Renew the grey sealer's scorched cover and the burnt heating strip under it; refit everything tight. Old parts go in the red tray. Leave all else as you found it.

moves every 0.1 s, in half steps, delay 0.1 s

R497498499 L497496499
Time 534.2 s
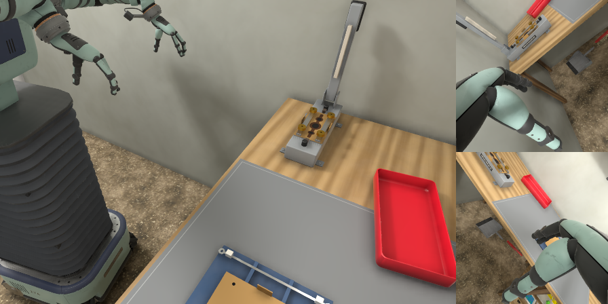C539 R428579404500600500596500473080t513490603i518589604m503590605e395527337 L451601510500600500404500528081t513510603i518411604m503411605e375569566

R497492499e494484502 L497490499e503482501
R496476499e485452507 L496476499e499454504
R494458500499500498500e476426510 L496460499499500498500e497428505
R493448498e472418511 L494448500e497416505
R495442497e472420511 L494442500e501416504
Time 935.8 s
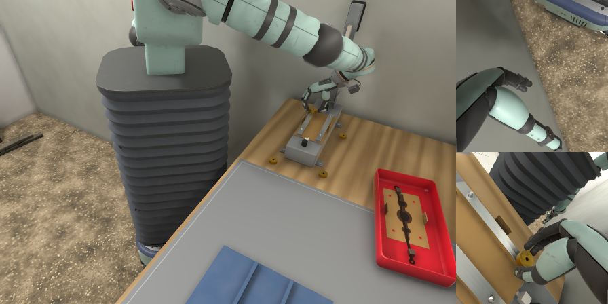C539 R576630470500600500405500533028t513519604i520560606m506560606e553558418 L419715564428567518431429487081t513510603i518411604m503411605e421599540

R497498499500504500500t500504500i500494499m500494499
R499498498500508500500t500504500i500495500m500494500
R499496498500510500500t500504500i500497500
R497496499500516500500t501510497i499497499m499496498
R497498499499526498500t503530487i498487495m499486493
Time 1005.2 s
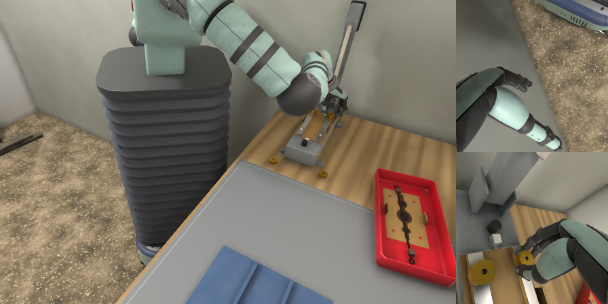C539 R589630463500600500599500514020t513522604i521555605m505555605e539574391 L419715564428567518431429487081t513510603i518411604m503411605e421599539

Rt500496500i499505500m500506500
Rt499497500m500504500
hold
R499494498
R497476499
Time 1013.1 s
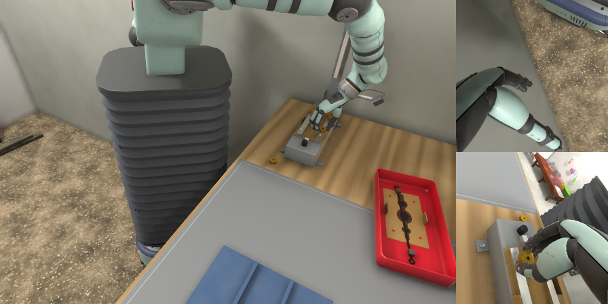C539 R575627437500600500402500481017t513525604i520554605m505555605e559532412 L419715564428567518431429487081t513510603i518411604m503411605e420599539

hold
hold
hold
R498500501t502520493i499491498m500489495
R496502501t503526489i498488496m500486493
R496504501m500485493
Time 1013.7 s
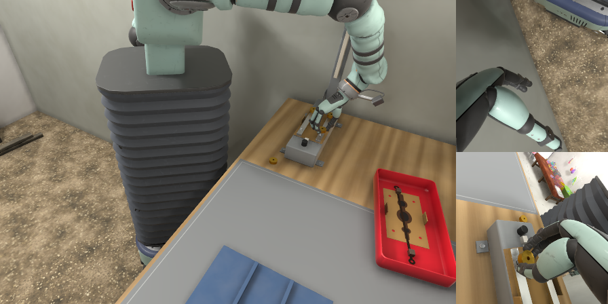C539 R575627436500600500402500481017t512525604i520554605m505555605e559532412 L419715564428567518431429487081t513510603i518411604m503411605e420599539

R497504499t503527489i498487496
R497504499t503526489
R497504499t502524490i499488497m499486494
R500502500t502522492i498490497m499488495
R500500500500502500500t502519494i498492498m500489496
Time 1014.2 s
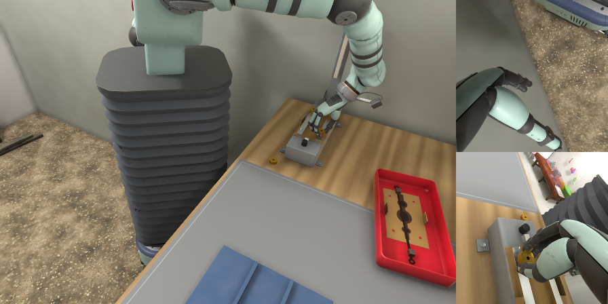C539 R575629436500600500402500481016t512525604i521554605m505554605e559533412 L419715564428567518431429487081t513510603i518411604m503411605e420599539

R497498499500508500500t501516495i498494498m501491497
R496496499500518500500t501513496i499495498m501492497
R496496499500540500500t501511497i499496499m500493498
R497496499500562500500t501510497m500494498
R497496499500586500500t501511497
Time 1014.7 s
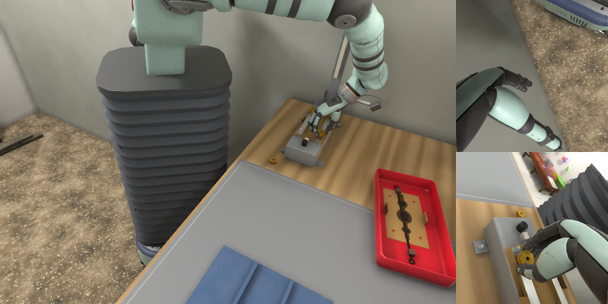C539 R575629436500600500400500497017t512524604i520554605m505554605e558534409 L419715564428567518431429487081t513510603i518411604m503411605e420599539

R497498499502606499500m500493497
R497498499502614499500t502513497
R497496499500616500500t502513496i499495498m500492497
R498496501500616500500t502514496e465482419
R498498501501618497500t502513496
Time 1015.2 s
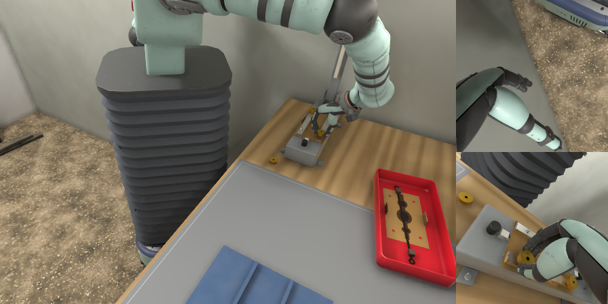C539 R575629436500600499440501580017t512524604i520554605m505554605e552534388 L419715564428567518431429487081t513510603i518411604m503411605e420599539

R500496500501618497500t502516495
R500496500502616499500t502518494i499493498m499490496
R498496501502616499500t503520493i499492498m499489495
R500496500500616500500
R500498500500614500500
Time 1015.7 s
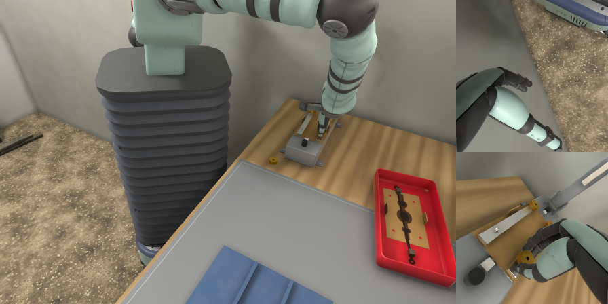C539 R575629436500600500545500589017t513524604i521554605m505554605e546527377 L419715564428567518431429487081t513510603i518411604m503411605e420599539

R500498500499614498500t502519494m500490496
R500496500497614499500e515540525
R500498500498616501500t501517494i498493498m500492497e522544541
R500498500497616499500t501515495i498494498
R500498500497608499500t500513496i499495499m500493498e524536559
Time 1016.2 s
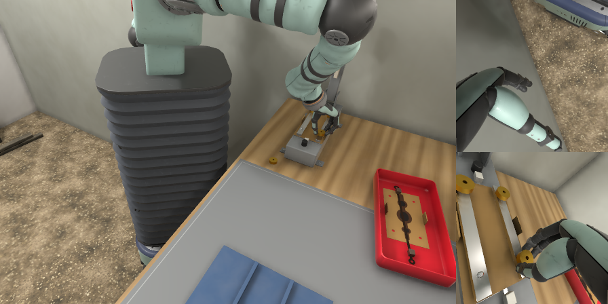C539 R575629436499600501600501500017t514524604i521554605m505554605e550533383 L419715564428567518431429487081t513510603i518411604m503411605e420599539

R500498500497582499500m500494498e515530546
R499498503499552498500e490562501
R497498505500538500500t501513496e451626461
R499498498500532500500t502510497i499496499e429646456
R499498492t504509497i498495498m499490496e448588477
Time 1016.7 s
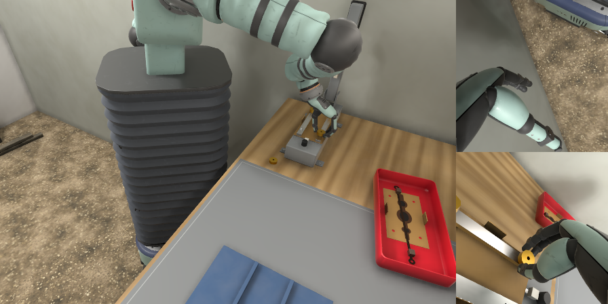C539 R574629437500600500577500436017t511526604i521554606m506556606e548552387 L419715564428567518431429488081t513510603i518411604m503411605e420599539

R499498496499504498500t503511497e480528492
Rt502516495i498494498
Rt501521493i498491497m500491496
R499496498500498500500t501514496i499494498m500494497
R499496498500490500500t500502500i500499500m500499500
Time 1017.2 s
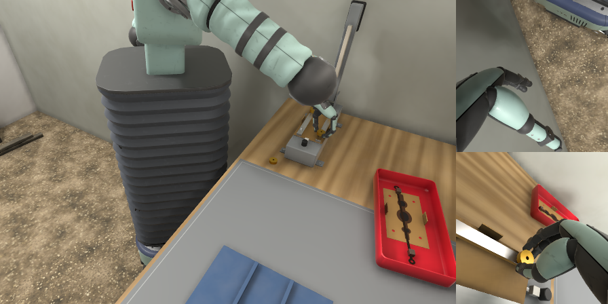C539 R575629437500600500572500430017t514524604i520554605m505553605e542563384 L419715564428567518431429487081t513510603i518411604m503411605e421599539

R499498498500476500500t500499500i500501500m500501500
R499498498500454500500t500498500i500502500m500502500
R499498498500430500500t499498500i500502500m500502500
R499496498502406499500t499498500i500503500m500503500e483450442
R500496500502390499500t499498500
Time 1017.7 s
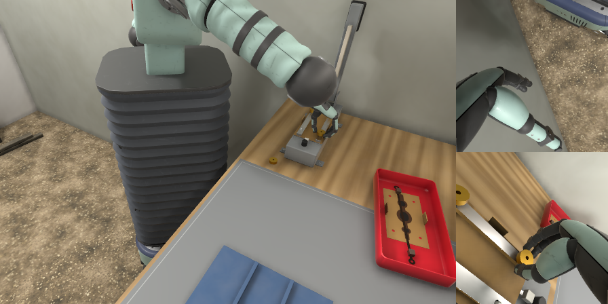C539 R575630436499600499591500459022t515521605i520556605m505555605e539560377 L419715564428567518431429487081t513510603i518411604m503411605e421599539

R498496501502384499500m500503500e480432447
R498496501503384501500i500501500
R498496501501382502500m501502500e506422485
R499498503503382501500t499500500
R501498504503384501500
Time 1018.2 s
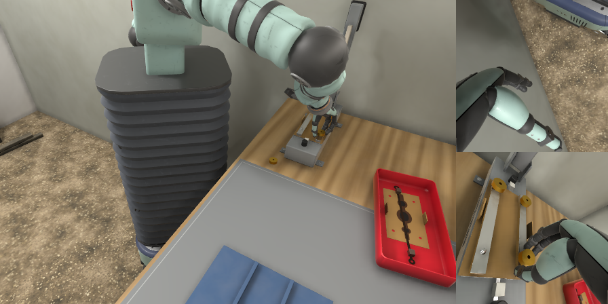C539 R574630436500600499580501560027t514519605i520559605m505559605e537542366 L419715564428567518431429487081t513510603i518411604m503411605e421599540

R504494501502386499500e582398612
R509488497501386497500
R503490497498384501500e546476594
R499494498499382503500e527516563
R497498497497382503500e516540543
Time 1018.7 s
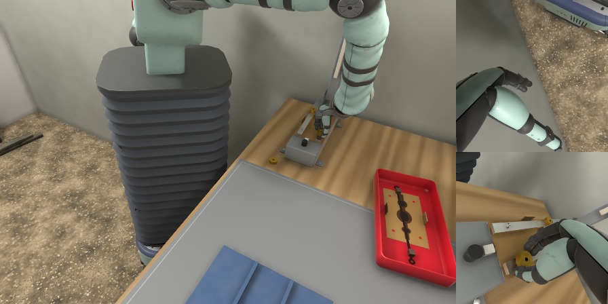C539 R575629437501600501484499599027t513519605i520559605m506560605e553523389 L420715564428567518431429488081t513510603i518411604m503411605e421599540

R499498496496384501500e515548544
R501498497497386499500
R500498500497386499500e519524576
R501496504498390501500
R501496504498408501500e506508557
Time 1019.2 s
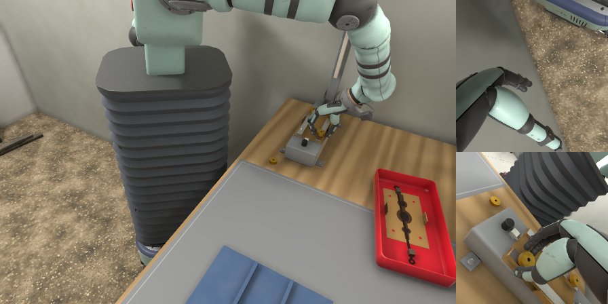C539 R574630436500600501405500531027t513519605i520559605m506560605e557533404 L419715564428567518431429487081t513510603i518411604m503411605e421599539

R499494503497434499500
R498496501499468498500
hold
hold
hold
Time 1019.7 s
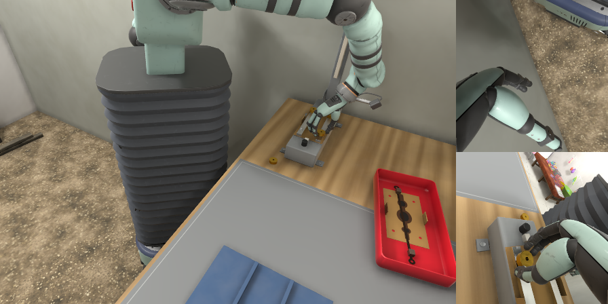C539 R575629436500600500402500481027t513519605i520559605m506560605e559533413 L419715564428567518431429487081t513510603i518411604m503411605e421599539

R497496499500502500500t500505500i500496500m500496500
R497496499500504500500t500506500i500495500m500495500
R498498501500506500500m500495500
R498498501500510500500t500506498i499498499m500499499
R497496499500518500500t502521492i498492497m499492496
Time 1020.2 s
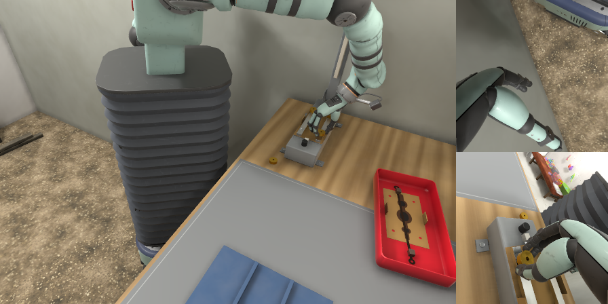C539 R575629437500600500401500485020t513522605i520555605m506555605e559534412 L419715564428567518431429487081t513510603i518411604m503411605e421599539

R497498499500526500500t504534484i498485494m499486493
R497498499500544500500t506538479i498482493m499483492
R496496499500562500500t506539477i497480492m499482491
R496496499500586500500t506539478i496480492m499481491
R496496499500604500500t505536481i496482493m501483492
